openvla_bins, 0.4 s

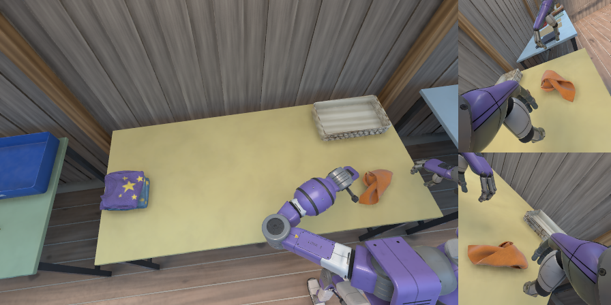R 805 106 1024, 6 49 87, -44 -77 46, 47, tips 15 16 125, 21 78 126, 4 78 125, -12 78 122. L 497 139 1056, 8 48 87, -77 58 -25, 41, tips 15 -19 124, 21 -75 125, 4 -76 125, -13 -76 122. Base. Camera 1943, -6 -49 -87

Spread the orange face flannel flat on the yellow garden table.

128 128 128 128 128 128 126 128 128 128 128 128 128 128 128 128 128 128 128 183 154 151 132 137 137 110 128 129 128 128 128 128 128 128 128 128 128 128 128 128 128
